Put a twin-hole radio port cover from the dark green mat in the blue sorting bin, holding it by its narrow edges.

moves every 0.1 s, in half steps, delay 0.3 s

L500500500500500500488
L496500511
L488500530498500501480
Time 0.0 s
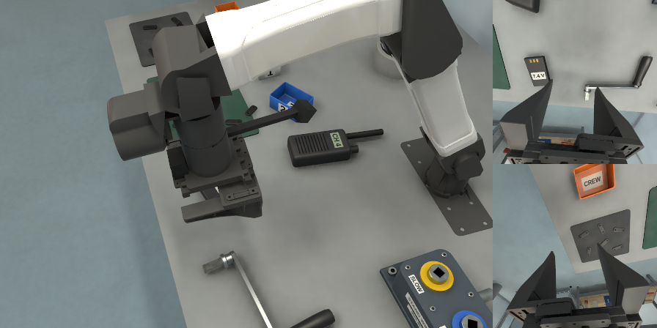C551 R461631493502600500526499403075 L499635350500600501526501403075

L477500555
L467502576500500503488
L456504595498500504500
L452510606498500504488
L450518613
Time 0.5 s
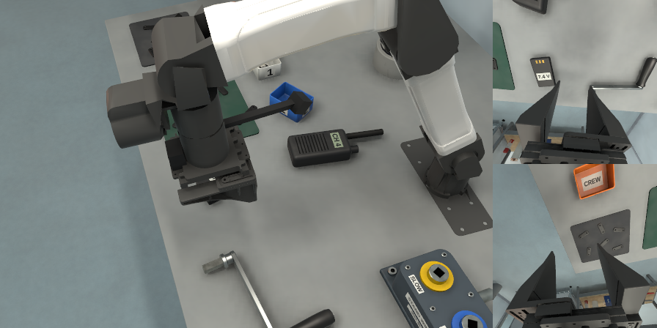C551 R461631493502600500526499403075 L496635358499600500526501403039

L450524613498500501500
L450532613497500503500
L453538610497500503500
L458546604497500503500
L461552591
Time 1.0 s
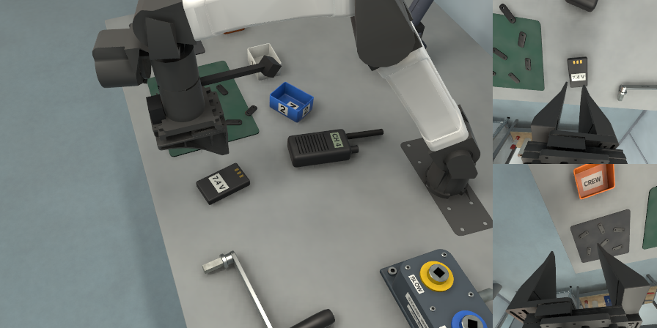C551 R461631493502600500526499403075 L486638381496600500526501403027

L469554572498500504500
L476552550
L484542531
L493532516
hold
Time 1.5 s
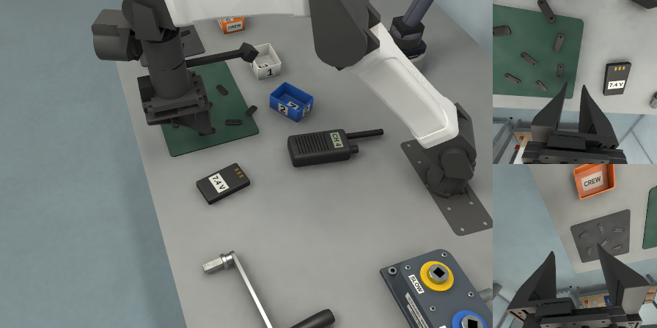C551 R461631493502600500526499403075 L479647398493600499526501404027

hold
hold
L505524506499500496500
L506528511502500496500
L508534516503500497500
L506538521506500498500
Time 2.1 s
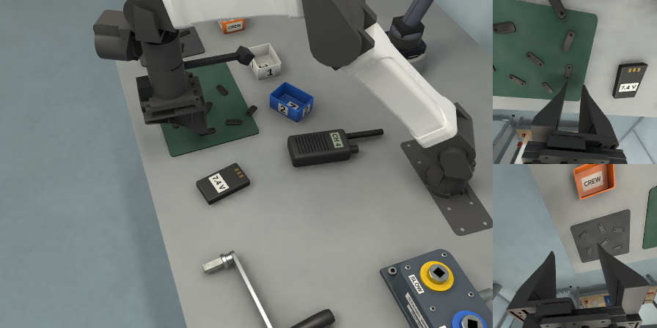C551 R461631493502600500526499403075 L477649400492600499526502403027

L506538521506502498500
L505534519506502498500
L504532515504500499500
L505532509503500497497
L505530506
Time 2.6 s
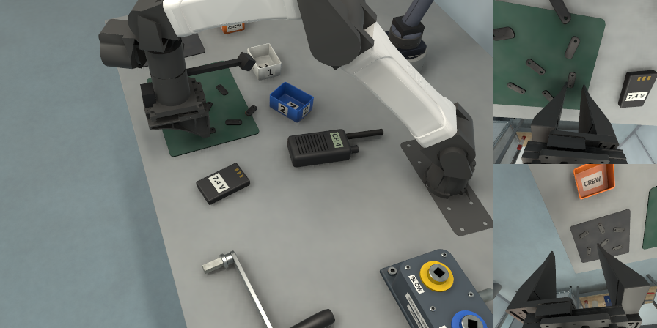C551 R461631493502600500526499403075 L478654403493600502526504403027

L505528506
L507528505500500497497
hold
L507528505500500497497
hold
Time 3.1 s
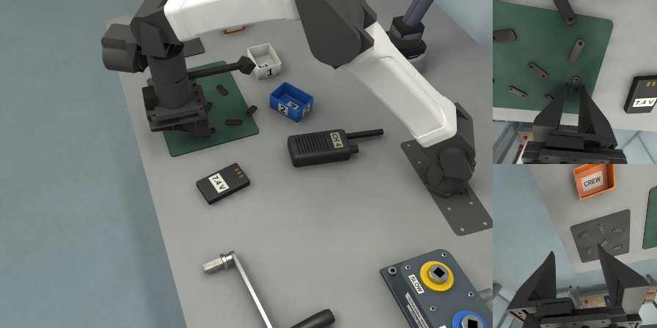C551 R461631493502600500526499403075 L478656404492600504526506404022

L507528505502500496497
hold
L505528506501500494497
hold
L505528506502500496497
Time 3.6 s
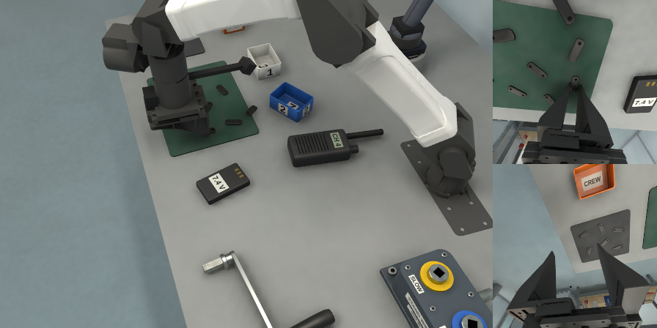C551 R461631493502600500526499403075 L478656404491600504526506404016

hold
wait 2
L506508508
L508484506499502496500
L514452511499512496500
L520424515500526500500
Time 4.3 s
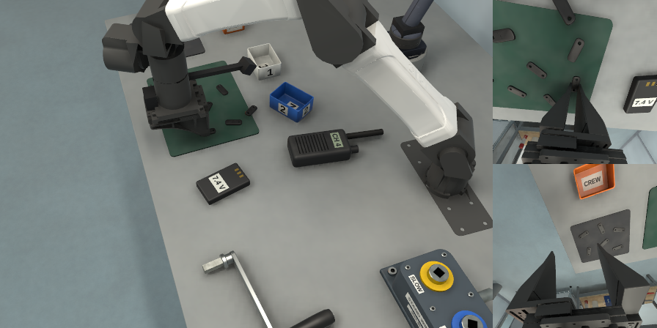C551 R461631493502600500526499403075 L478656404491600504526506404013

L539414522498542504500
L567416528498554507500
L589428533496562508500
L610446534496564508500
L616472534495564507500
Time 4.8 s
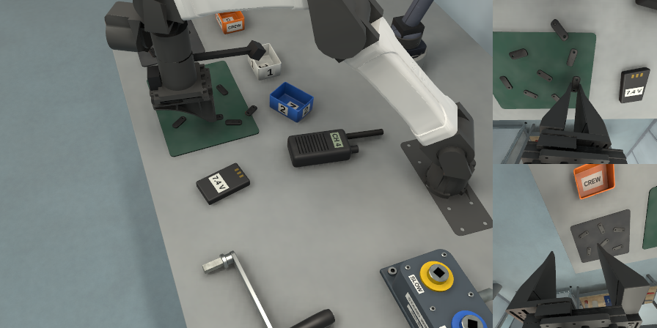C551 R461631493502600500526499403075 L485645407494600503506504400013

L616492534495564507500
L608506531495564507500
L598516526495562507500
L576522518497556505500
L553526511497544505500
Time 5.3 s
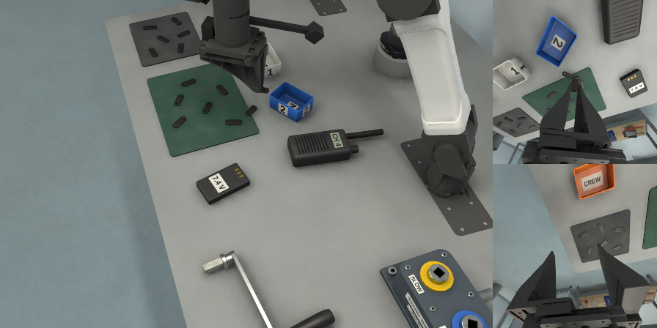C551 R461631493502600500526499403075 L508639415492600503460500408013

L528520508499530506500
L513512503
L503504500501508504500
L500498500500504503500
L500496500
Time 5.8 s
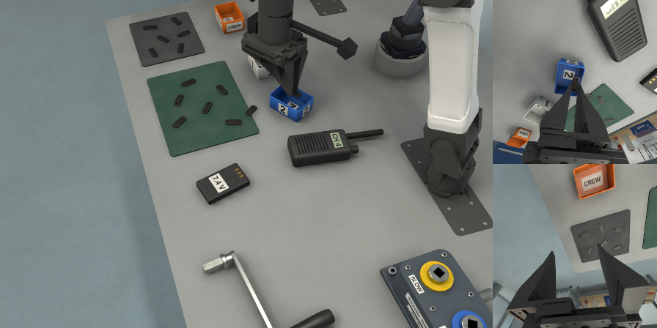C551 R461631493502600500526499403075 L519644418492600504436498423013

hold
L501498502
L507508505500502500500
L509520508502502496500
L513538510503500495500
L513552510502500493500
L511562507
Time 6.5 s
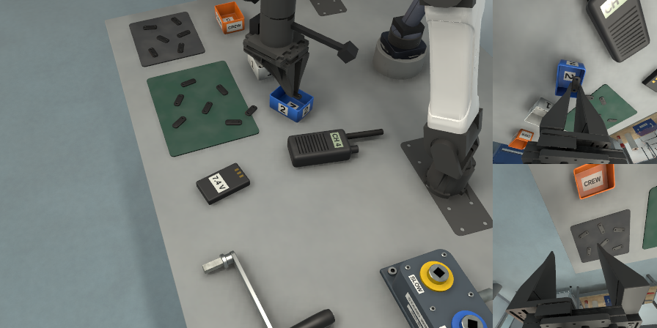C551 R461631493502600500526499403075 L520645419492600504435498424013

L508562504
L507550502
L507536502
hold
hold
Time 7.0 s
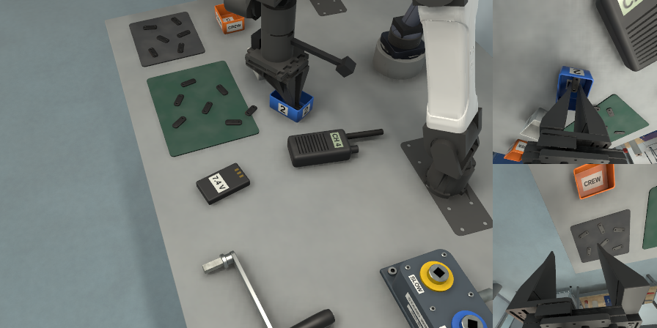C551 R461631493502600500526499403075 L521654420494600505435500424013

L506512501
hold
L506512501499500496506
hold
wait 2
L507508502
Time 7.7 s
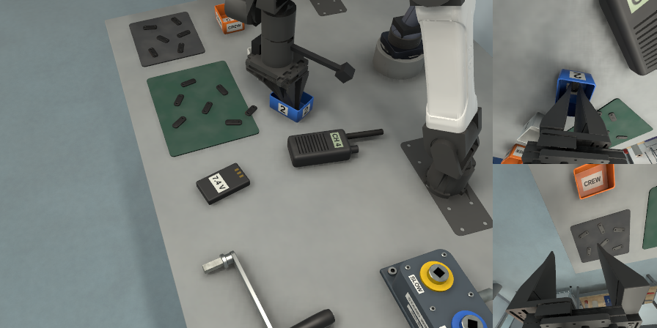C551 R461631493502600500526499403075 L521656420494600506435500424013

L507490502
L506466501
L504430502
L501398507
L499374508
L499368508505498503540
L504386507504498502540
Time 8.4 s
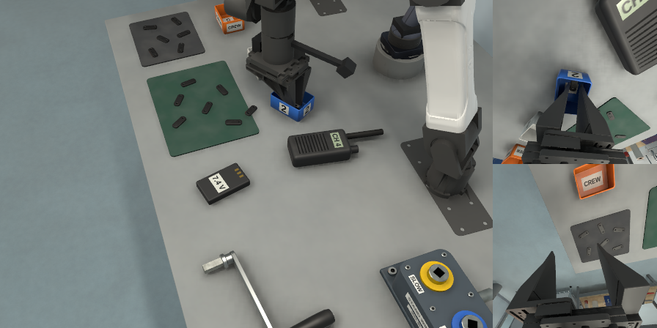C551 R461631493502600500526499403075 L522651419497600503435500424019

L505414506504500502540
L507446505503500500524
L505468503
L504480505504500502500
hold
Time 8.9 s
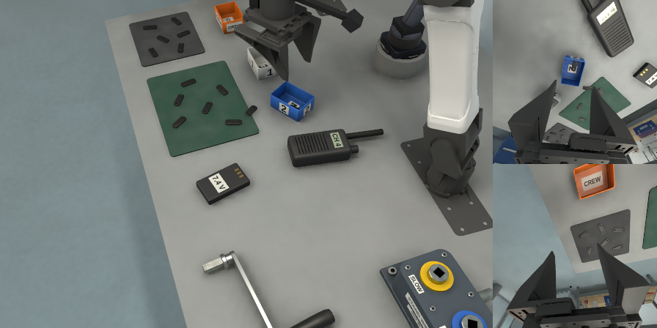C551 R461631493502600500526499403075 L521630419496600504435500424075

hold
hold
hold
hold
hold
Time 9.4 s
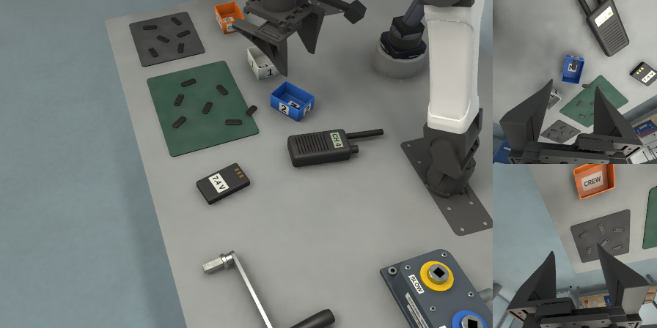C551 R461631493502600500526499403075 L521628419496600504435500424075

hold
hold
hold
hold
hold
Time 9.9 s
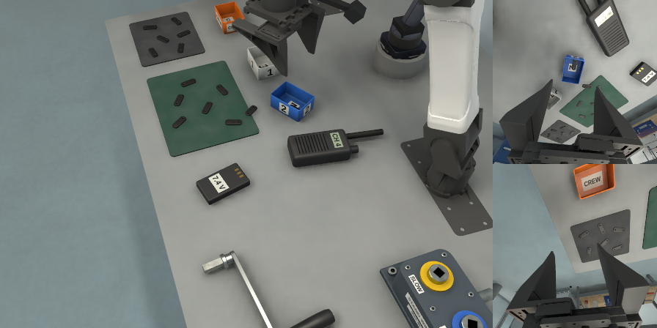C551 R461631493502600500526499403075 L521628419496600504435500424075

done
